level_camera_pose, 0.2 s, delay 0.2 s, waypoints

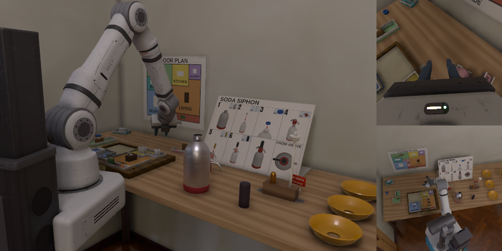R -120 329 1359, -19 71 68, 96 1 26, 37. Base. Camera 422, 0 21 98, 100 -2 0
R470582590481571568596501526037 B500500500

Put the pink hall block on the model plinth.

R476583591493573568600500510037
